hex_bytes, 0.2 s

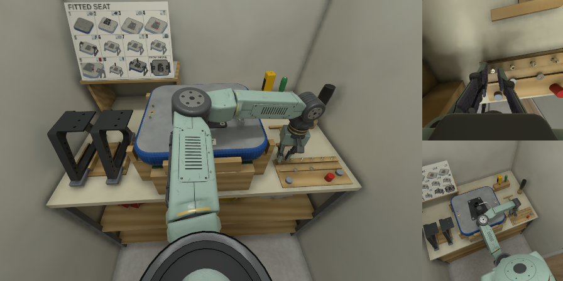R 297 558 433, 0 100 0, 99 0 -12, 20. Base. Head -4 47. Camera 1328, 0 73 68, 100 0 0

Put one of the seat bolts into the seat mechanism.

8017FE866800800800D50800800800800800
